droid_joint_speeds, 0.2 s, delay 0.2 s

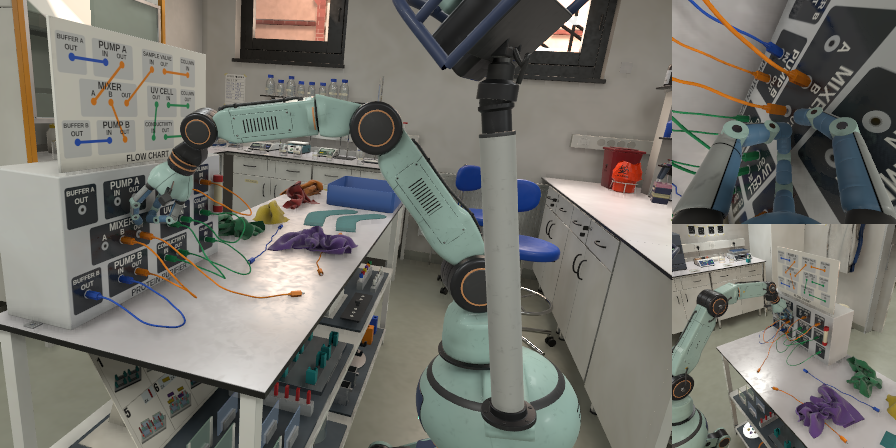R joints -15 22 67 -12 48 19, 664 142 182, 53 2 -85, 85 2 53, 14, tips 0 1 136, 19 11 147, -19 11 147. Torso joints 145. Base. Camera 10 928 455, 27 -93 -25, -95 -29 8

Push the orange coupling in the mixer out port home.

[0.11, -0.50, 0.91, 0.46, -1.05, 0.27, 0.77, 0.000, -0.009, 0.001, 0.000, 0.000, 0.000, 0.000, 0.000, 0.000, 0.000, 0.000, 0.000, 0.00]
